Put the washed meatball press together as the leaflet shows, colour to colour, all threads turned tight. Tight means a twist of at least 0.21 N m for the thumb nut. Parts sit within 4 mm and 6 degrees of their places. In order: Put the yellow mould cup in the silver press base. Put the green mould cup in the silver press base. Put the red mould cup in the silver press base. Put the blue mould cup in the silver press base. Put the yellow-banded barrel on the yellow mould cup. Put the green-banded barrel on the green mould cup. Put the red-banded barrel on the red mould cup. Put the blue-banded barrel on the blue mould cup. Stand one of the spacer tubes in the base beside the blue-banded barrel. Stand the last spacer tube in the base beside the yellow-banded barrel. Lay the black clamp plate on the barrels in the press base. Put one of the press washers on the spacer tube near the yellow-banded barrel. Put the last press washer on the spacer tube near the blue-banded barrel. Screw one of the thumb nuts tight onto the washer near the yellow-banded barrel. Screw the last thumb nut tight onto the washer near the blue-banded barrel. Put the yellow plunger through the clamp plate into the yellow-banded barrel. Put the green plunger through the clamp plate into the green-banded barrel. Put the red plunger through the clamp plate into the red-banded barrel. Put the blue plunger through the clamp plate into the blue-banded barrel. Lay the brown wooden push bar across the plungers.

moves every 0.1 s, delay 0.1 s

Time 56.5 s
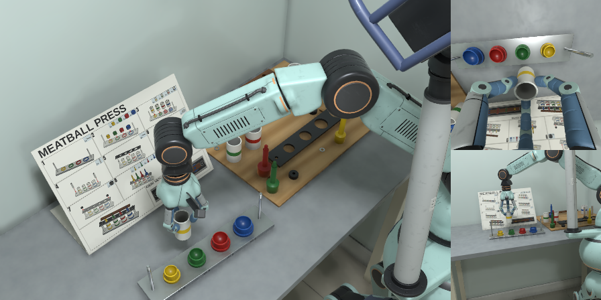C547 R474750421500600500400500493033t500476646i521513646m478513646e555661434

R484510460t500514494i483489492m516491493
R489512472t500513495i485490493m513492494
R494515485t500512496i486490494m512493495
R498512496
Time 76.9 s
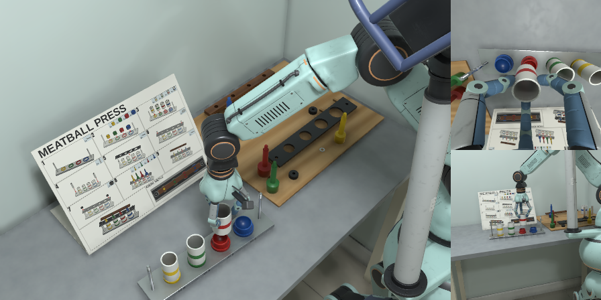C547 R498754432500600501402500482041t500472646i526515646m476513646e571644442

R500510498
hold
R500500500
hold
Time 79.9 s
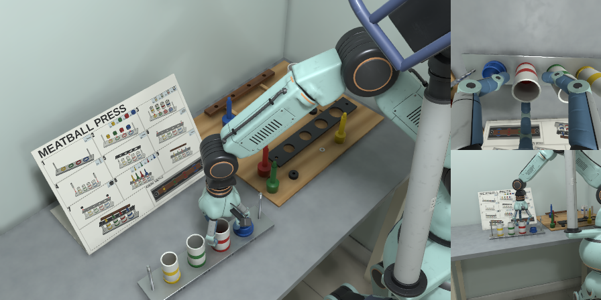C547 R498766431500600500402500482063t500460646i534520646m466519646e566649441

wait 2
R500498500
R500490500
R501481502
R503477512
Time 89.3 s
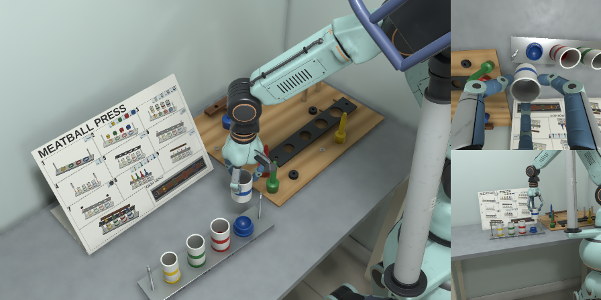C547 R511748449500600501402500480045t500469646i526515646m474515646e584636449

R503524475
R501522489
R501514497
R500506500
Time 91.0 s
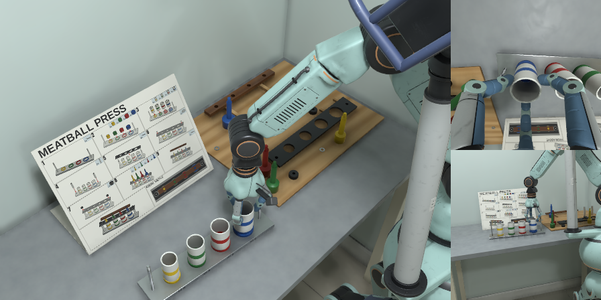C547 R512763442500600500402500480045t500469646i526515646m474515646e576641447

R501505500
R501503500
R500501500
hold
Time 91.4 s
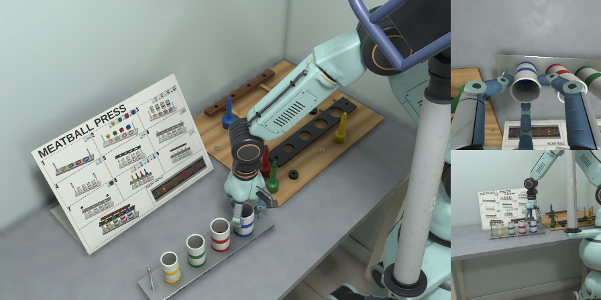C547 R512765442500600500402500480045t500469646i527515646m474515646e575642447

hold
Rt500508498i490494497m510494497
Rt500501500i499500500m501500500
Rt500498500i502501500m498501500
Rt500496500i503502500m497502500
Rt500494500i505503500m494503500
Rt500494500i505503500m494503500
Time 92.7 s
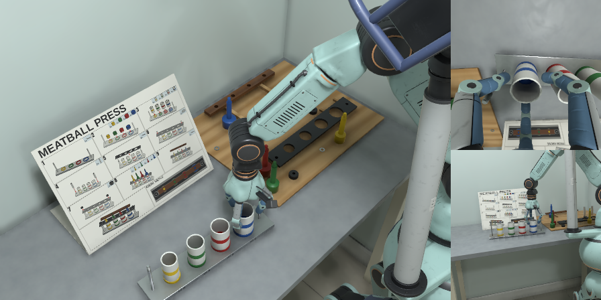C547 R512765442500600500402500480061t500462646i533519646m467519646e575642447

R500483500
R500484500
R500488500
hold
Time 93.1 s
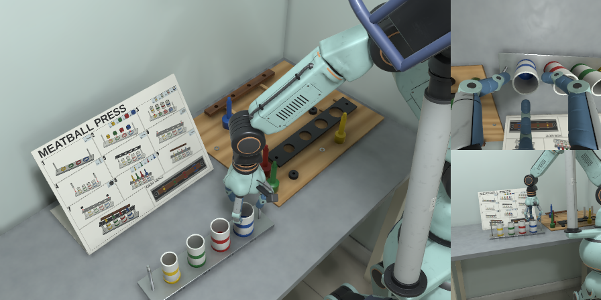C547 R512759442500600500402500480061t500462646i533519646m467519646e579639447

hold
hold
R500490501t500511500i490494500m510494500
R502479504
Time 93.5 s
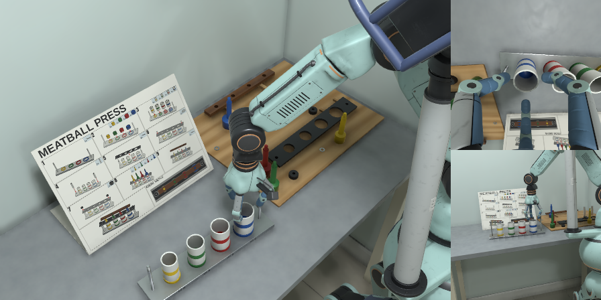C547 R512758442500600500402500480061t500462646i533519646m467519646e579639447

R508473515t500511500i490494500m510494500
R513474528t500502500i496498499m504498499
R519483540t500510497i487492495m513493495
R522493546t500502500i497498499m503498499
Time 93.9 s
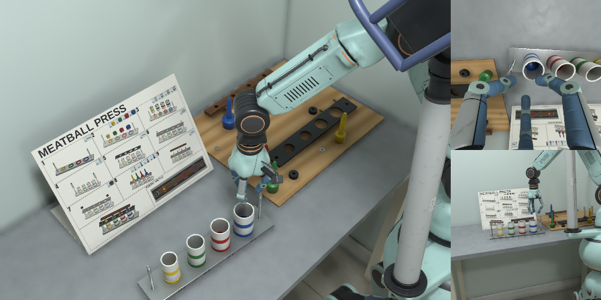C547 R516747451499600500402499480036t500473646i522513646m477513646e589634451

R524497549501499499500t500510497i488493495m512493495
R524497550t500499502i503502503m497502503
R524498550t500504499i495497499m505497499
R523498550t500496502i506504503m494503503
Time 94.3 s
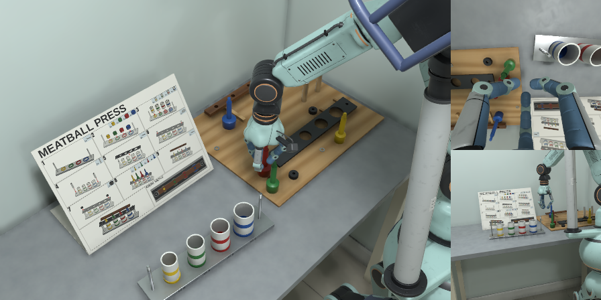C547 R526745472500600500402500479021t500480645i515509644m484509644e596632456

R523499550
R524500550i505503502m495503502
R524500550501499500500
R523501549
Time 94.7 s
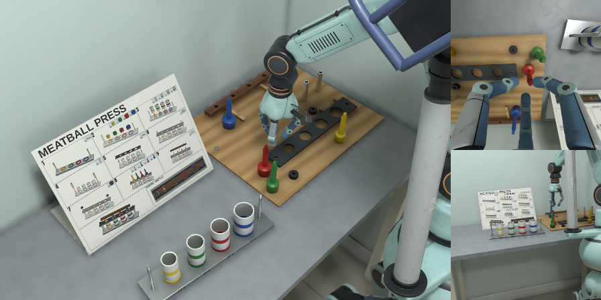C547 R535745491500600500402500479028t500477646i519511646m481511646e599632460

R523502550501499499500
R524503550
R524504550
R524505550
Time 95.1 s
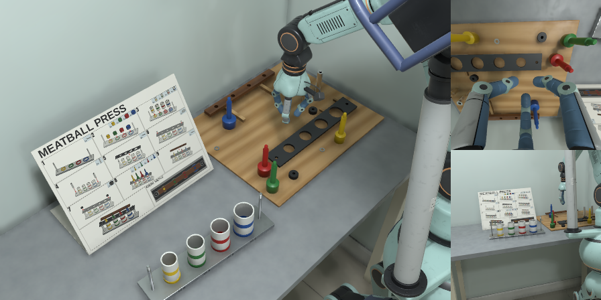C547 R546745513500600500402500478029t500477646i519511646m480511646e601633467

R523505549
R523506549501499500500
R523507549
R523507550
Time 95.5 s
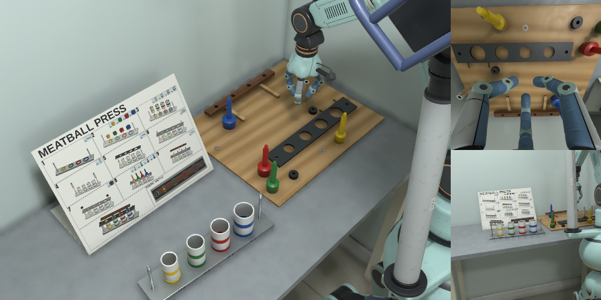C547 R556748534500600499403500477029t500477646i519511646m480511646e601638477

R523507550502500499500
R523508549
R523508549501499500500
R523508548
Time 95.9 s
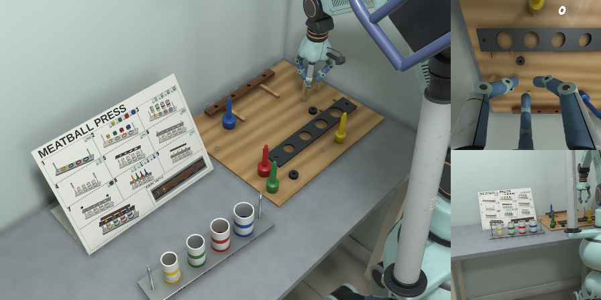C547 R567751559501600500403501477029t500477646i519511646m480511646e602648492

R521508545
R518507538
R514505528
R509503519
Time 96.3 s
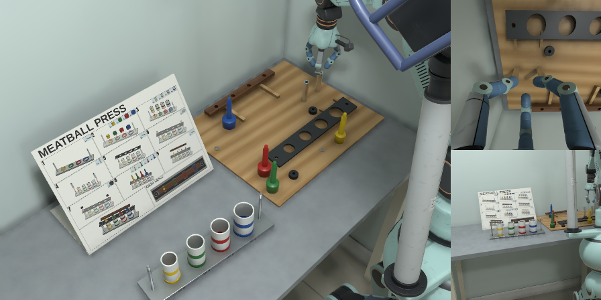C547 R576754577501600500403501476029t500477646i519511646m480511646e604658503

R504501509
hold
R500500500
hold
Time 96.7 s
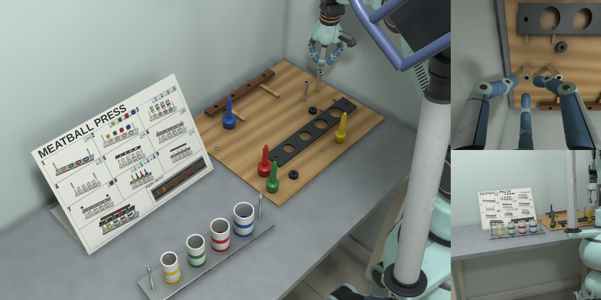C547 R578755580501600501403501476029t500477646i519511646m480511646e604659504

hold
R499508500
R498517501
R499521501
R500521500
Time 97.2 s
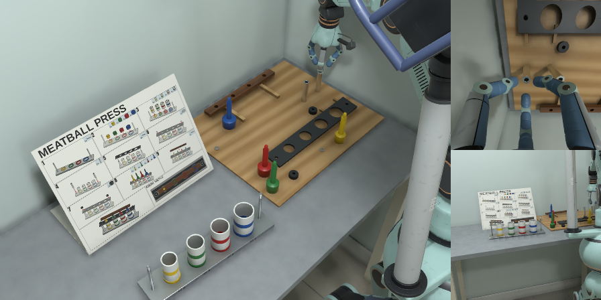C547 R577759581501600501403501476029t500477646i519511646m480511646e603662506

R500516500
R500511500
R500506500
hold
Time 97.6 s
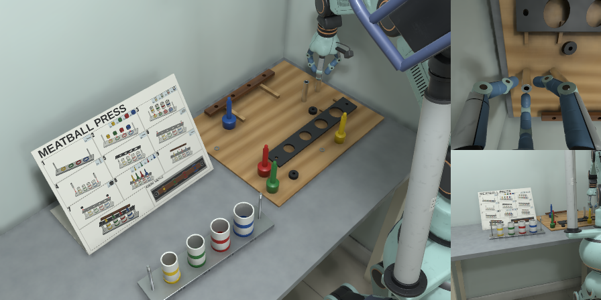C547 R577766581501600501403501476029t500477646i519511646m480511646e603664507

hold
hold
Rt500505500i496498500m504498500
hold
Rt500505500i496497500m504498500
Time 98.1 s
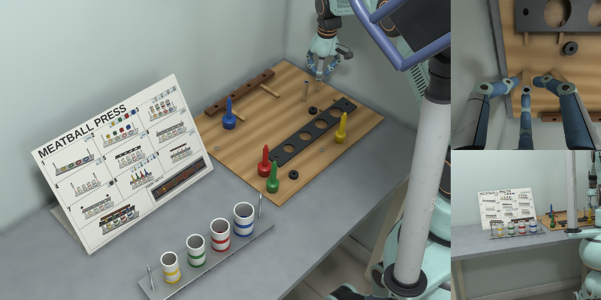C547 R577766581501600501403501476026t500479647i518511647m482510647e603664507

Rt500505500i496497500m504498500
Rt500505500i496497500m504498500
Rt500501500i499500500m501500500
Rt500504498i493496497m506496497
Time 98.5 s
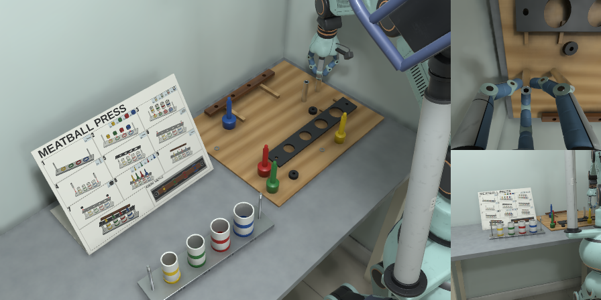C547 R577766581501600501403501476016t500485647i514508647m486508647e603664507

Rt500508495i488493493m511493493
R500494500t500510495i487492493m512493493
R500485500t500509496i489493494
R499476494t500509496i488493493m512494494
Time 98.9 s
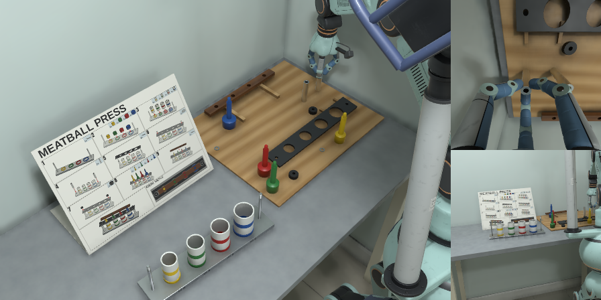C547 R577764581501600501403501476012t500486646i512507646m487507645e603663507

R497470485500499500500i487492493
R495471471500498500500
R493481457500498500500i488492493
R492488449499498500500t500510495i487492492m512494493
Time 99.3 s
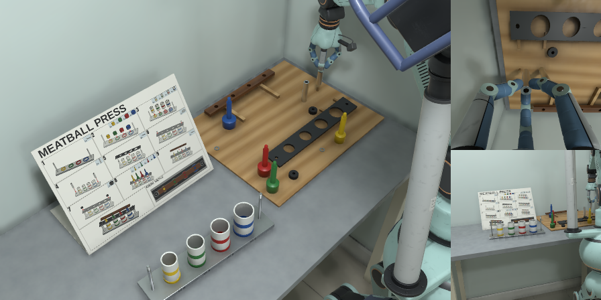C547 R575752569500600502403501474012t500486646i512507646m488507645e604650496

R492490448499497499500t500511494i485491491m514493492
R491489448499496499500t500512493i484490489m515492491
R488489448499496500500t500513493i483490489m516492491
R486490449499497500500
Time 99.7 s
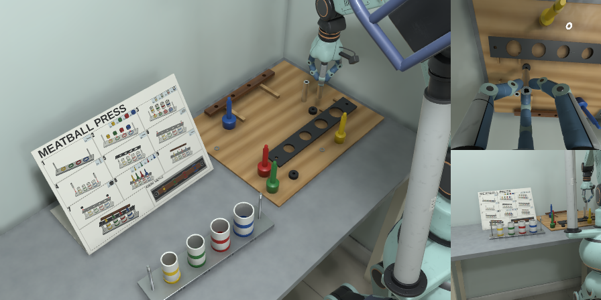C547 R572748549501600502405501470012t500487645i512507646m488507645e605641484

R484490449499497500500t500514493i482489488m517491490
R481490450499496500500
R479489451499496500500
R478489453499496500500
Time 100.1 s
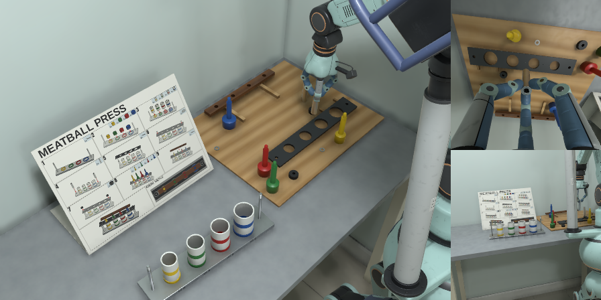C547 R564743524501600502407501464011t500487645i512507646m488507645e608631467

R477490452498496500500
R476490452498496500500
R474489453499496501500
R473489454499496501500
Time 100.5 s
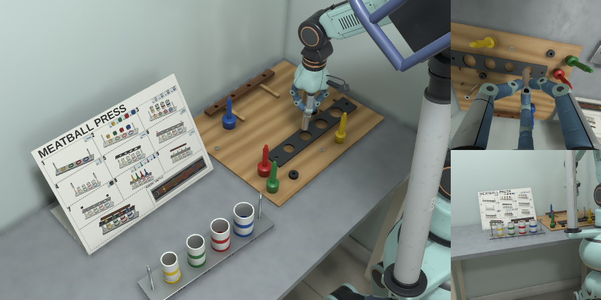C547 R555739506501600501409501459011t500487645i512507646m488507645e610628460

R473490454499496500500
R472490454499496500500t500513494m516492491
R472489454499496500500
R472489454498496500500
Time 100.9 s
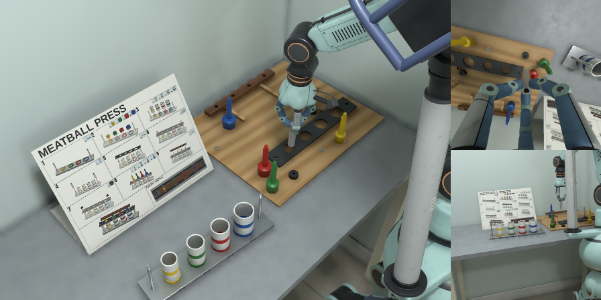C547 R542734484501600501412501453011t500487646i512507646m488507645e610626453

R472490454498496501500i483489489
R471490454499497501500t500512494i484489490m515493492
R471489455499497500500t500511494i485490490m514493492
R473491457499497500500
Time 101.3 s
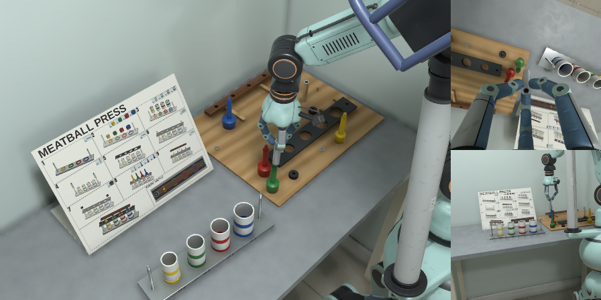C547 R530729464501600501414501449012t500487646i513507646m488507645e606627451

R476494461m513494493
R482501471499499501500
R490509485
R496511495t500509495i487492492m511494494
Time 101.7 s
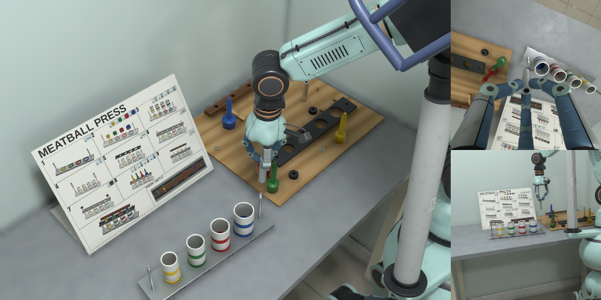C547 R523729452500600501415501447012t500487646i513507646m488507645e602628449

R499506499t500507497i489493494m508496496
Rt500507496
Rt500508496i488493493m509496496
hold
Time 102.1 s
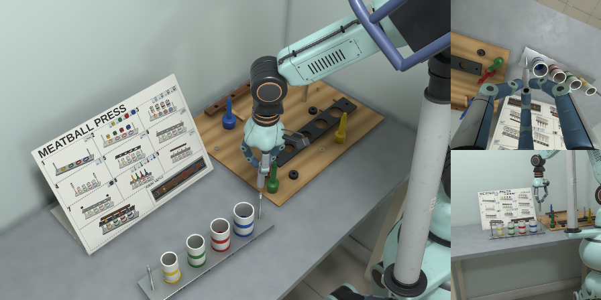C547 R522731451500600500415500447012t500486646i513507646m488507646e600629449

hold
R500505500
R500509500500500499500
R500513500
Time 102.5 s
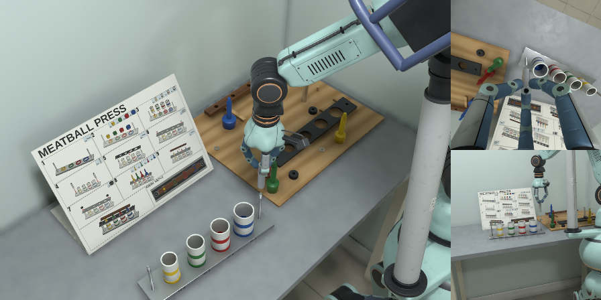C547 R523733451500600500415500447012t500486646i513507646m488507646e599629449

R500514500500500498500
R501512500
R500509500
R500506500
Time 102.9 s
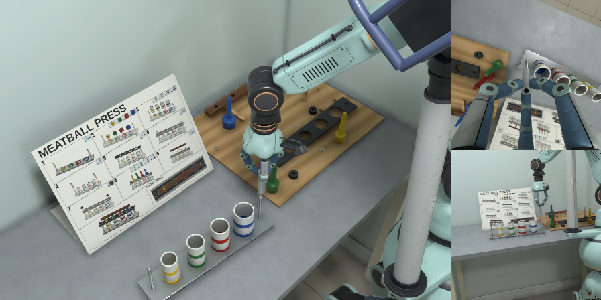C547 R523738451502600500415502447012t500486646i513507646m488507646e596630449

R499503500
R500501499
R502501499
R501501500
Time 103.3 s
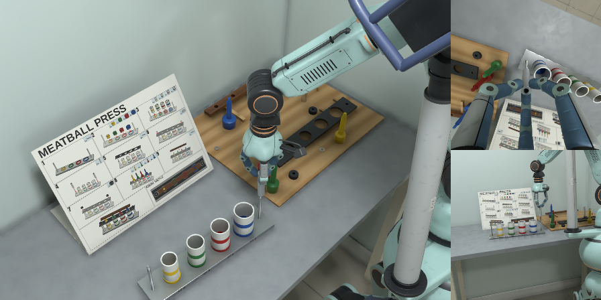C547 R523739451502600500415502447012t500486646i513507646m488507646e595630449

R500501502
R499501501
R500501499m509495495
hold
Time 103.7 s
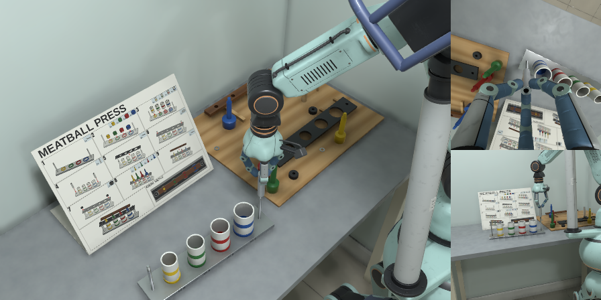C547 R523740451502600500415502447012t500486646i513507646m488507646e595631449

R500501500
hold
hold
hold
R500505500
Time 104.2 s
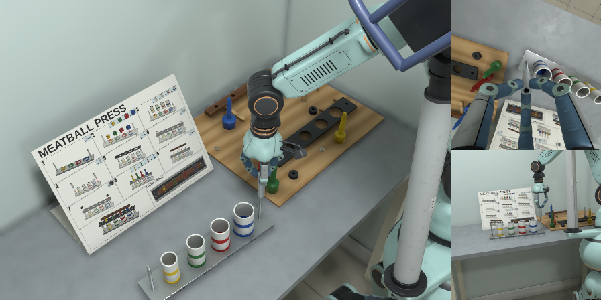C547 R523740451502600500415502447012t500486646i513507646m488507646e595631449

R500511500
R500518500
R500523500
R500527500
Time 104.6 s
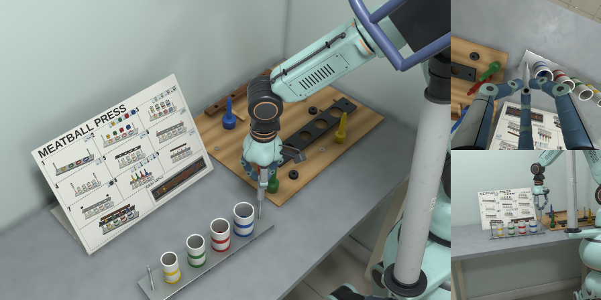C547 R523746451502600500415502447012t500486646i513507646m488507646e591633450

R500528500
R500527500t500509495i487491492m510494494
R500526500t500508496i488492493m509495495
R500521501
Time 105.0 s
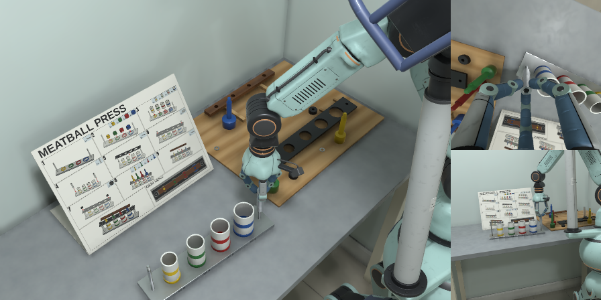C547 R523758451502600500415502447012t500486646i513507646m488507645e584636451

R500516501t500509496i487492492m510495495
R500511501t500511495i485491491m512494494
R500507501t500512494i484490489m513493493
R500503500i483490489
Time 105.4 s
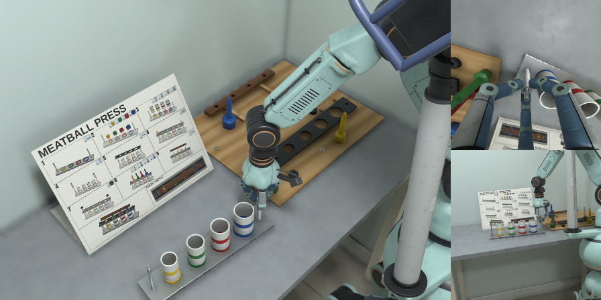C547 R523764451502600500415502447012t500487646i513507646m488507645e581638451

Rt500513493i481489487m514492491
Ri481489488m514492492
Rt501508496i487492492m508495496
Rt500506497i490494495m506497497
Rt500502499i496498498m502499499
Rt500499500i501500500m499500500
Rt500497500i502501500m498501500
Rt500495500i504502500m496502500
Rt500493500i505504500m494504500
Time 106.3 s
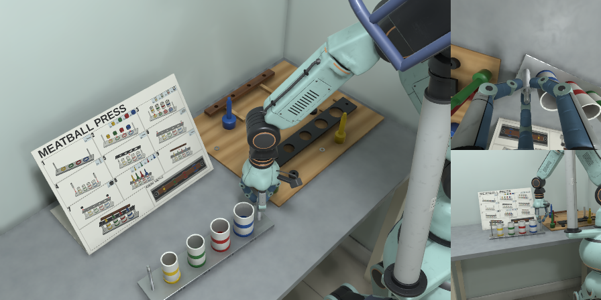C547 R523765451502600500415502447016t500484646i515508646m486507646e581638451

Rt500494501
Rm496503501
Rm498501501
hold
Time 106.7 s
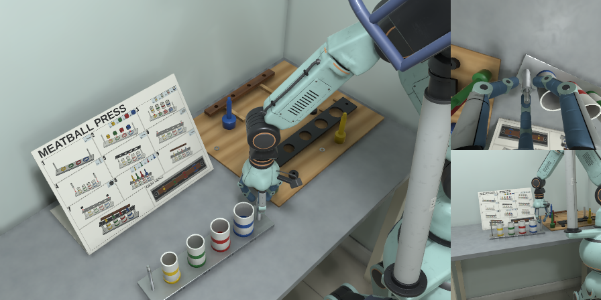C547 R523765451502600500415502447029t500477647i520511646m481511646e581639451

R500498500
R500491500
R500481500
R500472500
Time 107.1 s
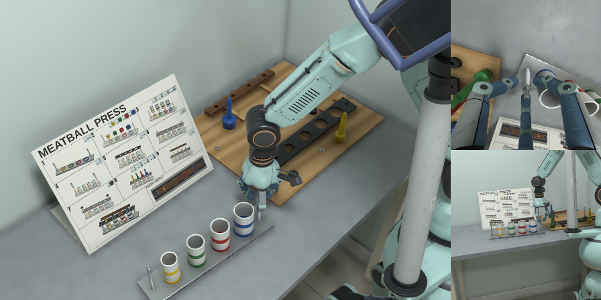C547 R523762451502600500415502447029t500477647i520511646m480511647e582638451

R500468500
R500473500
R500480500
R500491500
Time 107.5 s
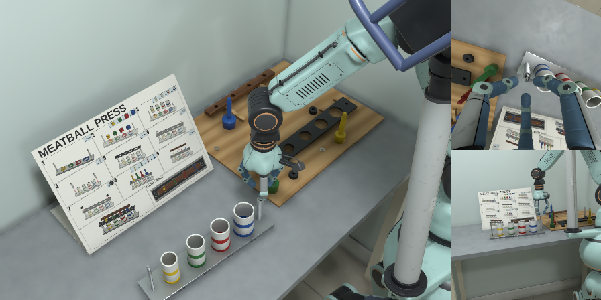C547 R523750451502600500415501447029t500477647i520511646m480511647e589633450

R500497500
hold
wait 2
B500503506
B501510516
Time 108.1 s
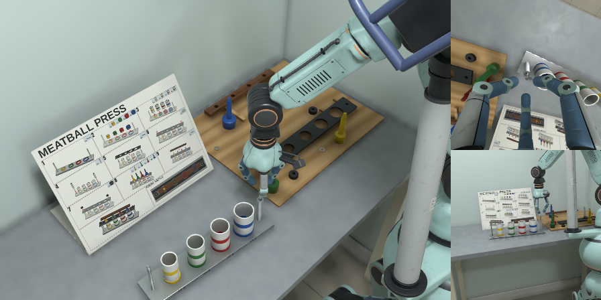C547 R523749451502600500415502447029t500477647i520511646m480511647e591633450

B502517528
B502523537
B502527545
B502531552
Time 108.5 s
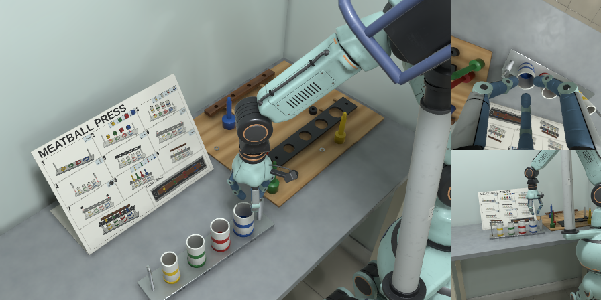C547 R514749435502600500422502438029t500477647i520511646m480511647e581633441

B502533557
B502534558
B502534556
R500500500 B502532552
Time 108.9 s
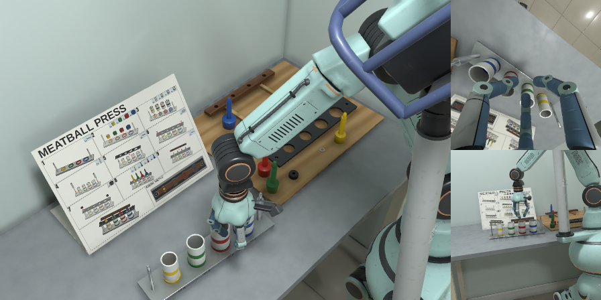C547 R504749408502600501434502425029t500477647i520511646m480511647e569633426

B502528548
B502523540
B502518531
B501512520
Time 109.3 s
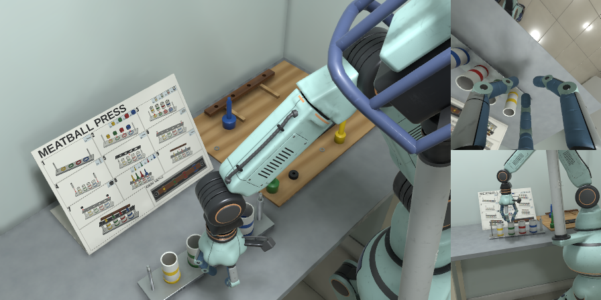C547 R500749388502600501443502418029t500477647i520511646m480511647e562633414

B500505509
hold
hold
hold
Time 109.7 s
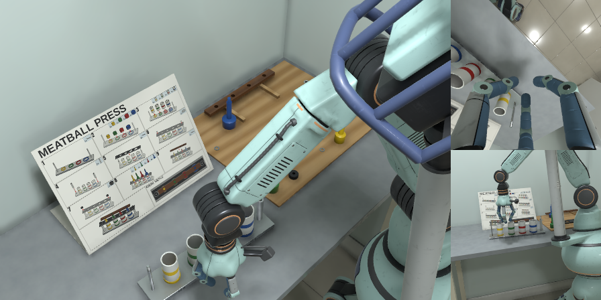C547 R500749385502600501445502417029t500477647i520511646m480511647e562633412

hold
hold
hold
R504499510
